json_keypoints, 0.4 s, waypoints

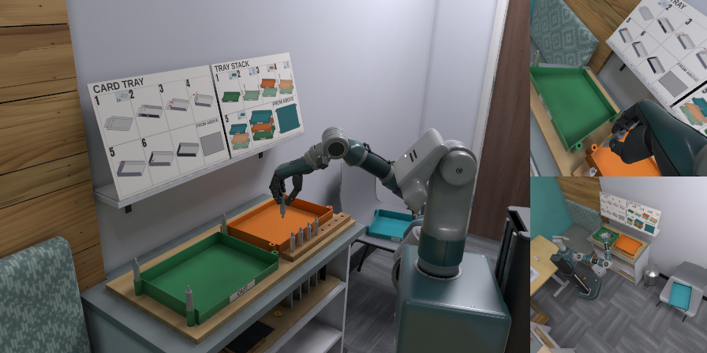R 427 -416 1020, 17 0 -99, 98 5 17, 8, tips 15 34 124, 21 57 125, 4 58 126, -13 52 121, -27 55 110. Base. Camera 162 766 1566, 24 -90 -36, -97 -26 0
{"arm": {"points": [406.6, -416.3, 1138.6, 412.6, -416.9, 1017.9, 440.5, -415.4, 1022.6], "thumb": [15.2, 34.0, 123.8], "index": [21.3, 57.1, 125.3], "middle": [4.3, 57.5, 125.6], "ring": [-12.7, 52.4, 121.3], "little": [-27.3, 54.5, 109.5]}, "base": [0.0, 0.0, 0.000]}

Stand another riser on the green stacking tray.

{"arm": {"points": [421.0, -387.8, 1070.1, 430.7, -387.5, 950.1, 450.3, -385.7, 953.3], "thumb": [15.3, 43.4, 120.8], "index": [20.6, 52.5, 123.4], "middle": [4.6, 53.4, 123.8], "ring": [-12.7, 52.8, 121.3], "little": [-27.3, 54.9, 109.5]}, "base": [-0.2, -0.7, -0.001]}
